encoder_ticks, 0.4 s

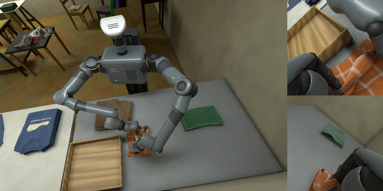R joints 65 50 -81 119 92 -32 -27, 411 77 76, -3 21 -98, -13 97 21, 0, tips 16 34 124, 24 50 125, 6 51 126, -13 48 121. L joints 93 56 -117 86 -43 38 116, 549 108 78, -2 21 -98, -15 97 21, 0, tips 16 -36 125, 24 -51 125, 6 -51 126, -13 -48 121. Torso joints 652. Base. Camera 736 249 999, -55 -13 -82, -8 99 -10
2784,2617,1126,3403,3095,1682,1736,0,16,34,124,24,50,125,6,51,126,-13,48,121,3101,2690,721,3022,1555,2481,3371,0,16,-36,125,24,-51,125,6,-51,126,-13,-48,121,652,0,0,2048

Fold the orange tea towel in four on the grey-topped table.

2737,2640,1139,3390,3147,1691,1640,0,22,71,105,22,27,113,6,37,118,-13,48,121,3096,2629,708,2986,1547,2466,3399,0,23,-77,104,22,-29,114,6,-36,118,-13,-49,121,652,0,0,2048
